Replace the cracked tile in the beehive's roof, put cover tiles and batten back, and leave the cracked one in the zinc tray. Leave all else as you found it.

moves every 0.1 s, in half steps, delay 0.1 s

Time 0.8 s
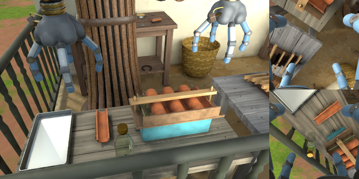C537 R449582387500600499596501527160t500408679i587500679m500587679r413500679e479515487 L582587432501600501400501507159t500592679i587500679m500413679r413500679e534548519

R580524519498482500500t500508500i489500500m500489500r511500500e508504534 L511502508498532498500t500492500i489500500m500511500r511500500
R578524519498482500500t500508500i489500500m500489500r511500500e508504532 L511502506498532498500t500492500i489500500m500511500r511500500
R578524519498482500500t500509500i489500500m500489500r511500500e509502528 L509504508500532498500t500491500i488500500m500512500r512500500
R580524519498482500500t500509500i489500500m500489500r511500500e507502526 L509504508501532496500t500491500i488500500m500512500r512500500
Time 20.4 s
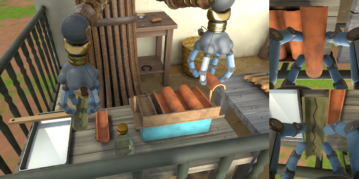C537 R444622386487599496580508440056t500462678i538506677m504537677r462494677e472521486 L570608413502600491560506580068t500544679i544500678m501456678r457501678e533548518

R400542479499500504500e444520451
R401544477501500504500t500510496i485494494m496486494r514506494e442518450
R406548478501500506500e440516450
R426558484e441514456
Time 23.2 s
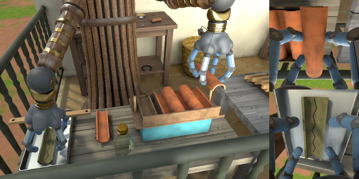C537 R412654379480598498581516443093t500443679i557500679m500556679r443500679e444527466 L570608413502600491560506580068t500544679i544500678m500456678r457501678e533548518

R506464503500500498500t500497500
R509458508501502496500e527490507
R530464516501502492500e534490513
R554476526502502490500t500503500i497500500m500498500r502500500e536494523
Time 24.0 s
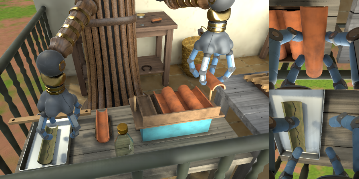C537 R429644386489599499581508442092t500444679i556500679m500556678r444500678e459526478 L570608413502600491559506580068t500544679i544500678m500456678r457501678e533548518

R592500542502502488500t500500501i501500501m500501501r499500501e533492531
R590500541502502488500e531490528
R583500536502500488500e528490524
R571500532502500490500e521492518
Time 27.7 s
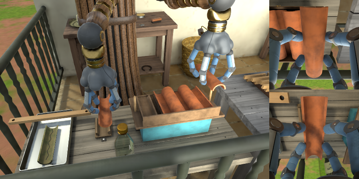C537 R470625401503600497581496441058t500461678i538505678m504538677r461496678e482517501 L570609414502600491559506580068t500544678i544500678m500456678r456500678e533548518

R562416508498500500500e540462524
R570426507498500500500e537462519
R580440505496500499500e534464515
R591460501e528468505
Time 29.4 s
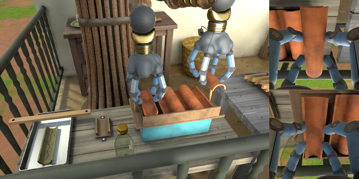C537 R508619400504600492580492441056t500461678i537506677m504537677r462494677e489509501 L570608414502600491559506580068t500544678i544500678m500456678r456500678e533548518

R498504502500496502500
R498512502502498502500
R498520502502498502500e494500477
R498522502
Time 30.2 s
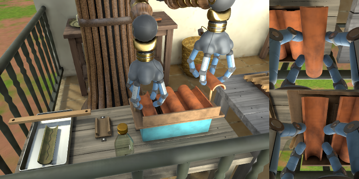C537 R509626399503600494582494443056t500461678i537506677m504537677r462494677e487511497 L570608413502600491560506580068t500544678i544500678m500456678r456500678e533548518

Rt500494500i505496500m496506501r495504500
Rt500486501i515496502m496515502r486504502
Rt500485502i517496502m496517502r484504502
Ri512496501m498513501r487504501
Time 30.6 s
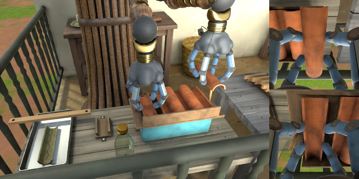C537 R509627399503600493582494443074t500452678i546503678m501546678r454497678e486511496 L570608414502600491559506580068t500544678i544500678m500456678r456500678e533548518

Rt500497500i505498500m499505500r495502500
Ri501499500
R498496502m500499500r501500500
R497486504
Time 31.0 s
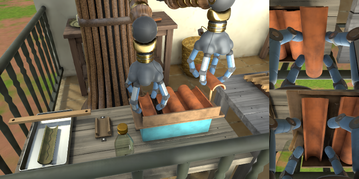C537 R509627399503600493582494443087t500447679i553500679m500554678r446500679e486511496 L570608413502600491560506580068t500544678i544500678m500456678r456500678e533548518

R497472504t500497500i503500500m500502500r498500500
R495454507500490500500
R490440508500478500500i502500500e517486519
R474442509500470502500e512492521
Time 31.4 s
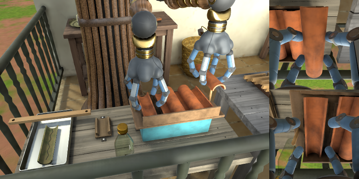C537 R508619400503600493585494448091t500444679i556500679m500555678r445500679e489509501 L570608413502600491560506580068t500544678i544500678m500456678r456500678e533548518

R455456512502468502500e501504518
R429478511502466502500e487520516
R408492511502464502500e475532512
R398504511502462502500e466540508
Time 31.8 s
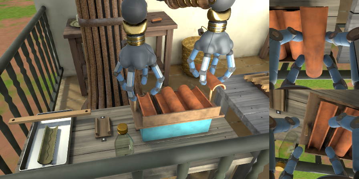C537 R497612402504600494595495470092t500444679i556500679m500555678r444500679e487513507 L570608414501600491559506580068t500544678i544500678m500456678r456500678e533548518

R398510511502462502500t500502500i498500500m500498500r502500500e460542505
R398518511502464502500t500508500i492500500m500492500r508500500e455544502
R400522510502464502500t500511500i488500500m500489500r512500500e451546499 L498498502
R400524510502462502500t500511500i488500500m500489500r512500500e448546496 L487498502
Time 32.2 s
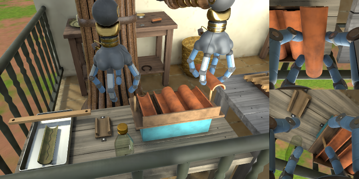C537 R475614404503600496600497498082t500449679i551500679m500551678r449500679e477523509 L570608413502600491560506580068t500544678i544500678m500456678r456500678e533548518

R400526510502462502500t500504500i497500500m500497500r503500500e443544497 L474500499
R400528510500464502500t500504499i494500498m500494498r506500498e440544497 L450506495
R400528510500464500500t500501500i498500500m500499500r502500500e436544496 L428512493
R403528508502464500500t500504501i496500501m500497501r504500501e432542495 L408514491500500498500
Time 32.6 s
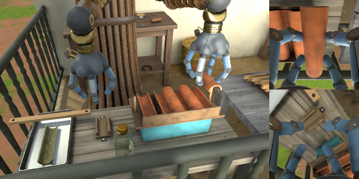C537 R456620406503600497597498524068t500456678i544500678m500544678r456500678e468530509 L564609413501600491559506580068t500544678i544500678m500456678r456500678e532549518

R400528510502464502500t500503501i497500501m500498501e430540495 L400514489
R402528510500464502500t500501500i500499500m500499500r500501500e429536497 L394516488500500498500
R402528510500464502500t500506498i491500497m500492497r509500497e427534498 L394516488
R402526510500462502500t500501500i499500500m500498500r501500500e423532498 L394516488
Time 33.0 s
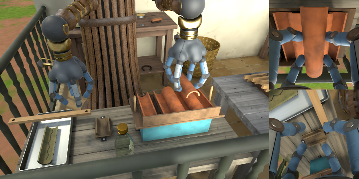C537 R432627407502600499585499553061t500460679i540500679m500541678r460500679e448541510 L540614410503600492559504580068t500544678i544500678m500456678r456500678e527549519

R402528510500462500500e419530497 L396520489500500500500
R407530509502464500500e420526495 L412524490
R413534508502466502500e419524497 L432530491
R431546507500474502500e410522503 L461530493
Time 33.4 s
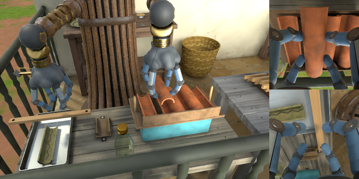C537 R414633409501600500569499572058t500461679i538500679m500539678r461500679e435546510 L522618407504600493559504581068t500544678i544500678m500456678r456500678e525549517

R456556506498484500500e420516501 L484524497500500500500
R477546506 L498512502
R493530505
R502514502
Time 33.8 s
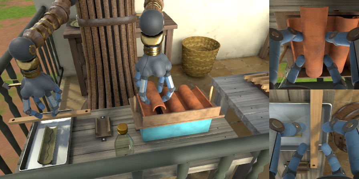C537 R403643410500600501558499581058t500461679i539500679m500539679r461500679e420549510 L516624406505600493559503581068t500544678i544500678m500456678r456500678e525548515

hold
hold
hold
hold
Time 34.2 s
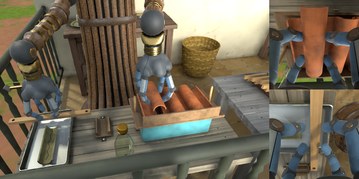C537 R403645409501600500559500581058t500461679i539500679m500539679r461500679e420549509 L516624406504600493559504581068t500544678i544500678m500456678r456500678e525548515

hold
R503498505
L502498502
R503498505
hold
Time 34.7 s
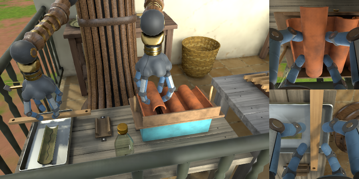C537 R403645410501600500559500581058t500461679i539500679m500539679r461500679e420549510 L517624406504600493559504581068t500544678i544500678m500456678r456500678e525548515

hold
hold
R501506506500502502500
R500514508500504502500
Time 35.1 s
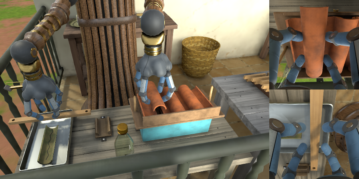C537 R403646410500600500559500581058t500461679i539500679m500539679r461500679e420549510 L517624406504600493559504581068t500544678i544500678m500456678r456500678e525548515

R500518508
R499520506
R499518504
R499514504
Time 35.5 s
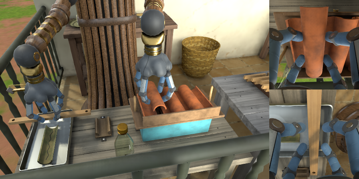C537 R403651410500600500560500580058t500461679i539500679m500539679r461500679e419549509 L517624406504600493559504581068t500544678i544500678m500456678r456500678e525548515

R499508504
hold
hold
Rt500503500i497500500m500498500r503500500 Lt501486495r517490493
Rt500505500i495500500m500496500r505500500
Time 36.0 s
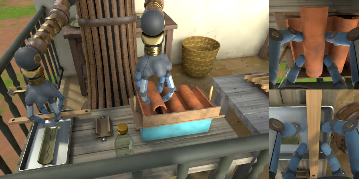C537 R403652411500600500560500580058t500461679i539500679m500539679r461500679e419549509 L517624406504600493559504581068t500544678i544500678m500456678r456500678e525548515

Rt500505500i495500500m500496500r505500500
Rt500505500i495500500m500496500r506500500
Rt500505500i495500500m500496500r506500500
Rt500505500i495500500m500496500r506500500
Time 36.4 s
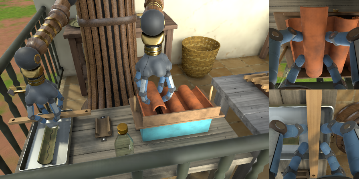C537 R403652410500600500560500580048t500467679i534500679m500535679r466500679e419549509 L517624406504600493559504581068t500544678i544500678m500456678r456500678e525548515

Rt500505500i495500500m500495500r506500500
Rt500500499i500500499m500495500r501500499
Rt500503498i494499497m500496498r505500497
Rt500509496i487499494m499490495r512500494
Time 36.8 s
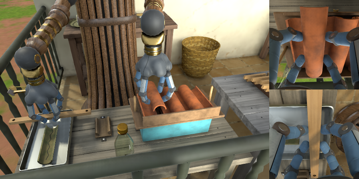C537 R403652410500600500560500580041t500470679i531501680m500532679r471500680e419549509 L517624406504600493559504581068t500544678i544500678m500456678r456500678e525548515

Rt500514494i481499491m499484491r519501491 Lt501486495m489517493
Rt500513494i481498491m499483492r519502491 Lt501486495
R501494504i482496491r516503492 Lt501486495
R503486505i482495491m497485493r515504493 Lt501486495
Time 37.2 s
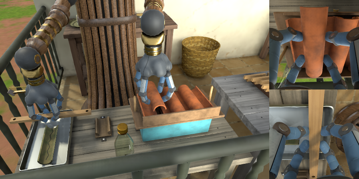C537 R403652410500600500560500580035t500474678i528503678m502529677r475498677e419549509 L517624406504600493559504581068t500544678i544500678m500456678r456500678e525548515

R507476505i482494491r515505493e507500505 Lt501486495
R519466508498500500500e533496510 Lt501486495
R532460512496500499500e558492515 Lt501486495
R548456517e567488521 Lt501486495
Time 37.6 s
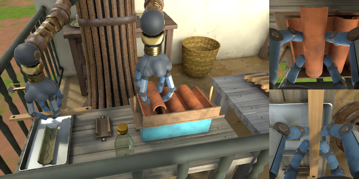C537 R405648411500600499560501580035t500474678i528503678m502528677r475498678e422549511 L517624406504600493559504581068t500544678i544500678m500456678r456500678e525548515

R567452525496500499500i482493491m496486493r515506492e572484530 Lt501486495
R582448530496498501500e576480541 Lt501486495
R590448531496498501500i482492491m495486493r515507492 Lt501486495
R590450529496500499500 L500498498t501486495
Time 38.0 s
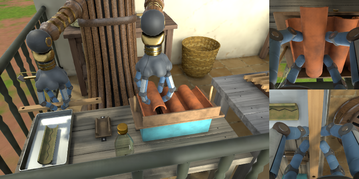C537 R421636416501600495560504580035t500474678i528502678m502528677r475498677e443544521 L517624406504600493559504581068t500544678i544500678m500456678r456500678e525548515

R591454527496500499500 L502502490498500500500t501486495m490517493
R591462525496498499500i482491491r514507493 L504508480t501486495
R596474520 L506514471498502500500t501486495
R599486513500500500500e541480512 L505518472t501486495
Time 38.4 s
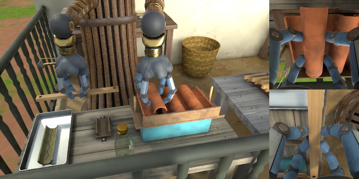C537 R438628421501600492559506580035t500474678i528502678m502528677r475498677e452540529 L517625404504600492559504581068t500544678i544500678m500456678r456500678e525548513

R600498509t501511494i482490491m494486493r514508493e538480503 L501518484t501486495
R594504508e533482498 L499512496t501486495
R584504506e527484497 Lt501486495
R570502507 L499500504t501486495
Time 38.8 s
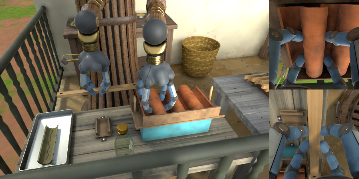C537 R460627423501600492559506580035t500474678i528502678m502528677r475498677e460536531 L518629399504600492560504580068t500544678i544500678m500456678r456500678e526547509

R546500505t501511495i482489491m493486493r514509493 Lt501487495
R524500502 Lt501492498i489504497m496511497r510496497
R510500502 Lt500499500i498501500m499502500r502499500
Lt500501500i501500500m500499500r499500500
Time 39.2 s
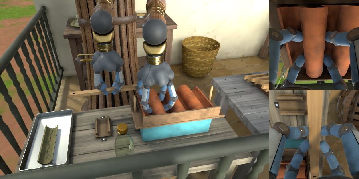C537 R471628424501600492559506580035t500473678i528502678m502528677r475498678e463534531 L518629400504600492560504580069t500544678i544499678m500456678r456500678e526547509

R498498502t501511494i482488491m492486493r514510493 Lt500502500i501501500m499499500r498500500
Lt500502500i501501500m499498500r498499500
Lt500503500i502501500m499498500r497499500
Lt500505500i506502500m498494500r495499500
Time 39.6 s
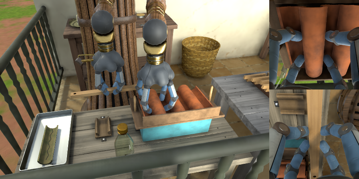C537 R472628423501600492559506580035t500473678i528501678m502528677r475498678e463534531 L518629400504600491560504580073t500546679i546498679m501453679r454501679e526547509

Li507502500m498494500r495500500
Lt500503500i506502500m499495500
Rt501511495m491486493r514511493 Li502501500m500499500r497500500
Rt501511495 L498496502i499500500
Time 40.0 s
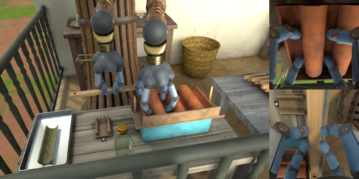C537 R472628423501600492559506580035t500473678i528501678m502528677r475498678e463534531 L518629400504600491560504580084t500551679i553500679m500447679r450500679e526547509

Rt501512494 L498490502r498500500
Rt501512494 L497482504t500503500i502500500m500498500r496500500
Rt501512494m490486493 L497470504
Rt501512494 L497466504t500503500r498500500
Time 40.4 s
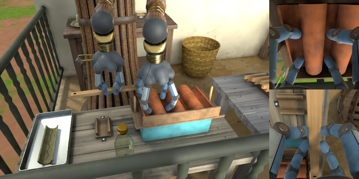C537 R472628423501600492559506580035t500473678i528501678m502528677r475499678e463534531 L518628400504600491560504580085t500552679i553500679m500447679r447500679e526547509

Rt501512494 L497474504
Rt501512494 L497484504m500499500
Rt501512494
Rt502512494
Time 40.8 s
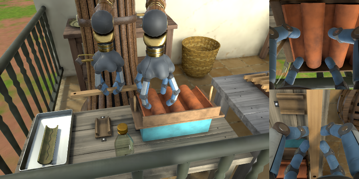C537 R472628424501600492559506580035t500473678i528501678m502528677r475499678e463534531 L518622400504600491560504580090t500555679i555500679m500445679r445500679e526547510

Rt502512494m489486493
Rt502512494
Rt502512494 L498496502
Rt502512494
R496498501t502512494
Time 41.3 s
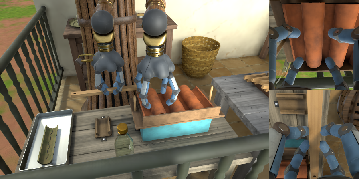C537 R472628423501600492559506580035t500473678i528502678m502528677r475499678e463534531 L518622400504600491560504580091t500555679i555500679m500445679r445500679e526547510

Rt502512494m489486493
Rt502512494
Rt502512494
Rt502512494r515511492
Rt502512494m488486493 Lt500502500i502500500m500498500r498500500
Rt502512494 L496496499t500507500i507500500m500493500r493500500
Rt502512494 L495492495t500512500i513500500m500487500r487500500
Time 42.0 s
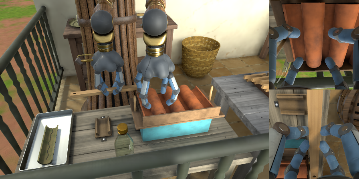C537 R471628423501600492559506580035t500473678i528502678m502528677r475499678e463534531 L518622400504600491560504580091t500556679i555500679m500445679r445500679e526547510

Rt502512494 L492488488500500502500t500511500i512500500m500488500r488500500
Rt502512494 L489484484499500504500
Rt502512494 L490484486499498504500
Rt502512494 L494488491
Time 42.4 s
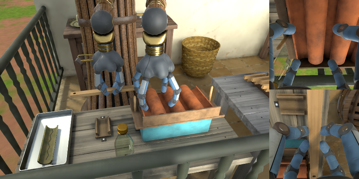C537 R471628423501600492559506580035t500473678i528502678m501528677r475498678e463534531 L516620398503600491560506580116t500568679i568500679m500432679r432500679e526546508

Rt502512494 L495500495
Rt502512494 L496512499
Rt502512494 L498522502
Rt502512494 L500526500
